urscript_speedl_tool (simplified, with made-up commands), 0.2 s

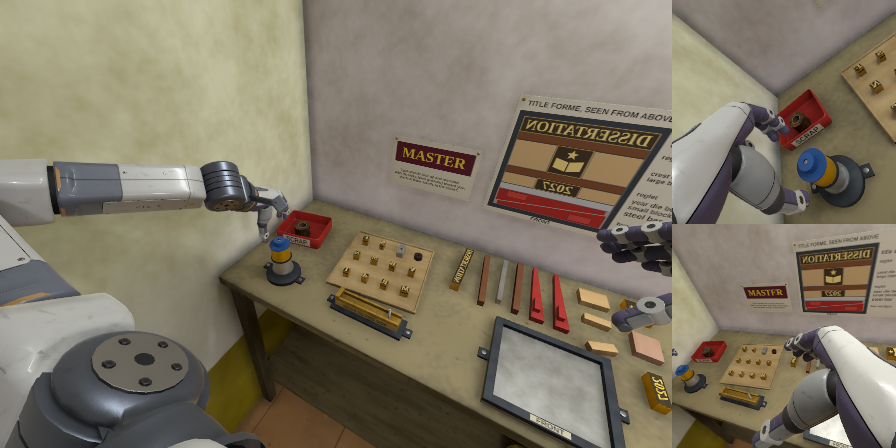R 282 213 209, -62 67 40, 50 -6 87, 96, tips 15 -12 123, 21 106 124, 4 106 125, -13 107 122, -28 104 102. L -152 431 589, -1 98 17, -34 16 -92, 70, tips 16 -4 124, 24 -90 126, 6 -89 125, -10 -40 65, -21 -39 57. Camera 628, 0 59 81, 100 0 0

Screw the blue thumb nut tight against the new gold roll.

right: speedl(in_tool([0.000, 0.000, 0.000, 0.00, 0.00, 0.00]), a=5)
right: rq_move(0)
right: set_thumb([0.000, 0.000, 0.000])
right: set_index([0.000, 0.000, 0.000])
right: set_middle([0.000, 0.000, 0.000])
right: set_ring([0.000, 0.000, 0.000])
right: set_little([0.000, 0.000, 0.000])
left: speedl(in_tool([0.017, 0.032, -0.071, 0.27, -0.10, 0.00]), a=5)
left: rq_move(69)
left: set_thumb([0.000, 0.000, 0.000])
left: set_index([0.000, 0.000, 0.000])
left: set_middle([0.000, 0.000, 0.000])
left: set_ring([0.000, 0.000, 0.000])
left: set_little([0.000, 0.000, 0.000])
